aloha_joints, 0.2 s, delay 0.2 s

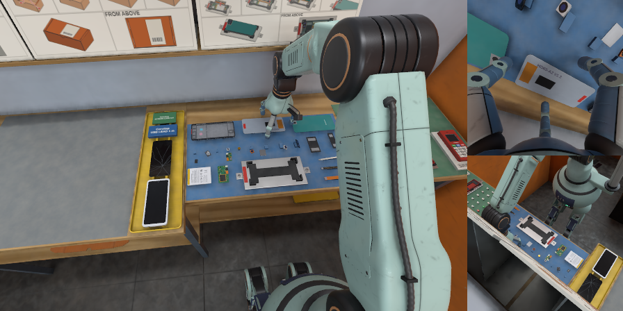R joints 0 41 83 0 47 -89, 563 -5 855, 1 0 -100, 2 100 0, 114, tips 0 -65 147, 56 32 147, -56 32 147. Torso joints 255. Base. Camera 42 203 1488, 53 -6 -85, -10 -99 0
[0.007, 0.713, 1.443, -0.002, 0.818, -1.555, 0.80, 0.000, -0.065, 0.147, 0.056, 0.032, 0.147, -0.056, 0.032, 0.147, 0.255, 0.000, 0.000, 0.000]

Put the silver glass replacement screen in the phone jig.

[0.003, 0.749, 1.409, -0.007, 0.816, -1.544, 0.81, 0.000, -0.065, 0.147, 0.057, 0.033, 0.147, -0.057, 0.033, 0.147, 0.254, 0.000, 0.000, 0.000]
